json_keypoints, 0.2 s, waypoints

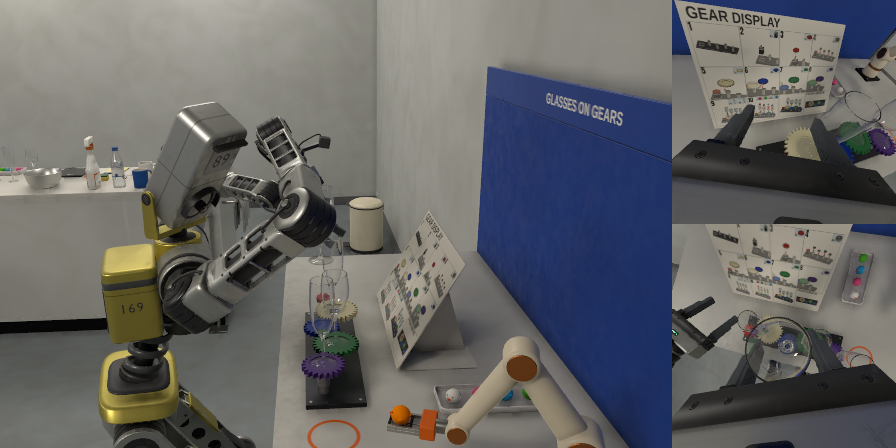R 354 -56 380, 49 9 -87, 20 -98 1, 62. L 443 129 242, 69 -53 -50, -61 -79 0, 79. Base. Camera 5 -1307 769, 28 91 -31, 95 -30 -2
{"right": {"points": [295.3, -67.2, 484.7, 345.4, -16.2, 380.0, 361.6, -96.5, 380.6]}, "left": {"points": [360.4, 192.3, 301.6, 412.9, 89.8, 241.7, 473.0, 168.2, 241.8]}, "base": [0.0, 0.0, 0.000]}

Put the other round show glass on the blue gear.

{"right": {"points": [296.7, -46.2, 455.0, 353.5, -2.3, 351.0, 359.6, -81.6, 351.2]}, "left": {"points": [360.4, 192.4, 301.8, 412.9, 89.9, 241.9, 473.0, 168.2, 242.0]}, "base": [-0.2, -0.1, 0.000]}
